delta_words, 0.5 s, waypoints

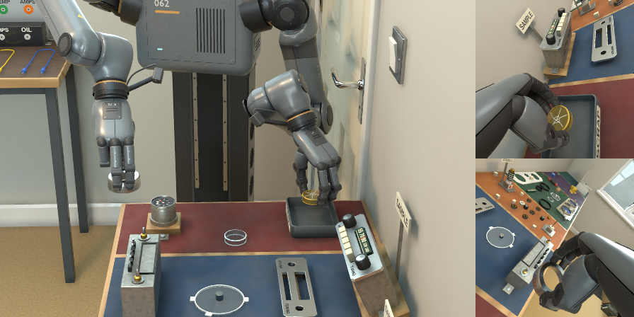R -206 634 1295, 0 100 -1, 12 -1 -99, 50, tips 16 13 124, 27 80 125, 6 80 125, -14 43 56. L 160 759 1459, 0 100 0, -63 0 77, 38, tips 17 -18 123, 26 -74 124, 6 -72 125, -14 -43 57. Camera 1631, 0 42 91, 100 0 0

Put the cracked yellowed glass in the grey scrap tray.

R right 0 close 15t504538490i499481497m500481495r500500500 L left 1 down 29 away 3 close 15t501488498i500507499m500504499r500500500
